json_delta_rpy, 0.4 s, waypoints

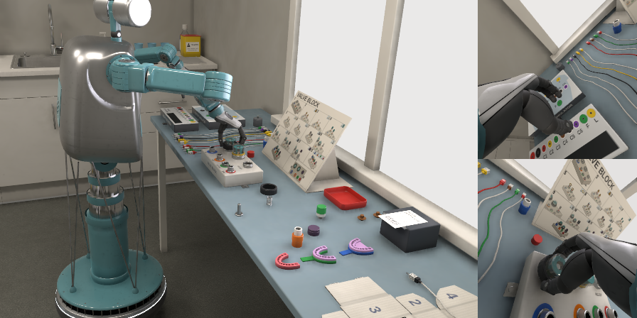R 481 -157 75, 0 1 -100, 91 -41 0, 52, tips 16 10 124, 24 77 125, 6 77 125. L 451 309 165, 0 0 -100, -100 0 0, 54, tips 15 -12 124, 24 -81 125, 6 -81 125. Base. Camera -185 -1861 716, 36 86 -36, 93 -37 3

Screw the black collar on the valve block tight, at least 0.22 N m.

{"right": {"position": {"x": -1.9, "y": -1.0, "z": 0.4}, "rotation": {"roll": -0.3, "pitch": 0.3, "yaw": -41.2}, "grip": 0.38, "thumb": {"thumb_x": 2.2, "thumb_y": 21.4, "thumb_z": -2.5}, "index": {"index_x": -1.3, "index_y": -11.5, "index_z": -1.9}, "middle": {"middle_x": -0.2, "middle_y": -11.2, "middle_z": -2.9}}, "left": {"position": {"x": 0.1, "y": 0.2, "z": 0.0}, "rotation": {"roll": -0.1, "pitch": 0.0, "yaw": 0.0}, "thumb": {"thumb_x": 0.1, "thumb_y": 0.0, "thumb_z": 0.0}, "index": {"index_x": 0.0, "index_y": -0.2, "index_z": 0.0}, "middle": {"middle_x": 0.0, "middle_y": -0.1, "middle_z": 0.0}}, "base": {"forward": 0.1, "left": 0.0, "turn_left": 0.0}}
